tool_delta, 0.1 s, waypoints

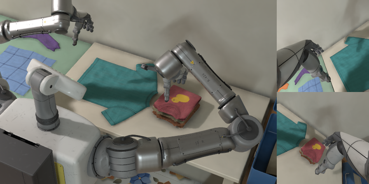R 153 1205 1271, 0 100 -1, 43 1 90, 96, tips 9 -5 134, 25 107 136, 6 108 135, -11 108 131. L -204 1176 1555, 0 100 0, -43 0 -90, 96, tips 10 5 134, 25 -107 136, 6 -108 135, -11 -108 131. Base. Camera 2219, 2 69 72, 100 -2 0

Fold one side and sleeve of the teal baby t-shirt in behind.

R522533504500500500476t503512500i500487499m500486500r500486500 L501484514500500500476t503487500i500514500m500514500r500514500 B500500500
